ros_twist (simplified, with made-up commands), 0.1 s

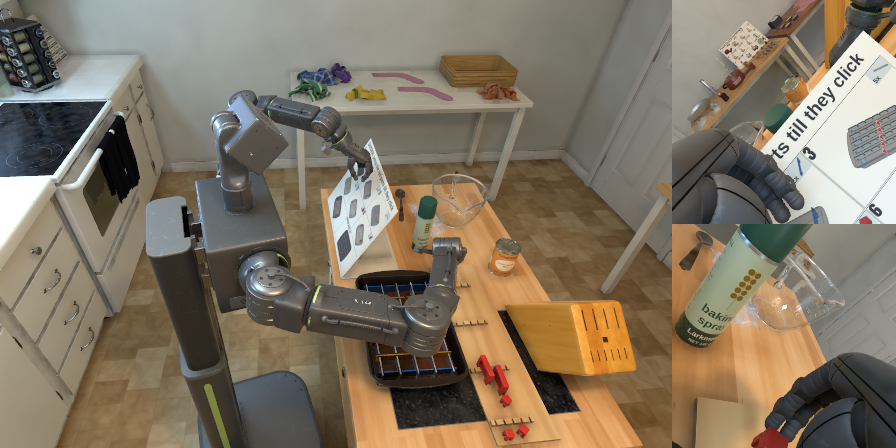R 622 -52 1006, 11 8 -99, 75 65 14, 13, tips 12 27 104, 20 52 106, 6 53 105, -8 36 47, -18 35 43. L 442 228 1173, 5 -3 -100, -90 43 -6, 9, tips 13 -29 104, 20 -50 106, 5 -50 105, -8 -33 55, -18 -33 50. Base. Camera -1 -769 1894, 27 72 -64, 94 -33 3

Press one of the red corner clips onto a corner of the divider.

right_twist: {linear: {x: -0.079, y: -0.010, z: 0.000}, angular: {x: 0.02, y: 0.02, z: 0.71}}
right_gripper: {position: 0.000}
right_thumb: {thumb_x: 0.000, thumb_y: -0.010, thumb_z: 0.005}
right_index: {index_x: 0.002, index_y: 0.012, index_z: -0.006}
right_middle: {middle_x: 0.000, middle_y: 0.000, middle_z: 0.000}
right_ring: {ring_x: 0.000, ring_y: 0.000, ring_z: 0.000}
right_little: {little_x: 0.000, little_y: 0.000, little_z: 0.000}
left_twist: {linear: {x: 0.000, y: -0.003, z: 0.001}, angular: {x: 0.00, y: 0.00, z: 0.00}}
left_gripper: {position: 0.009}
left_thumb: {thumb_x: 0.000, thumb_y: 0.000, thumb_z: 0.000}
left_index: {index_x: 0.000, index_y: 0.000, index_z: 0.000}
left_middle: {middle_x: 0.000, middle_y: 0.000, middle_z: 0.000}
left_ring: {ring_x: 0.000, ring_y: 0.000, ring_z: 0.000}
left_little: {little_x: 0.000, little_y: 0.000, little_z: 0.000}
cmd_vel: {linear: {x: 0.000, y: 0.000}, angular: {z: 0.00}}
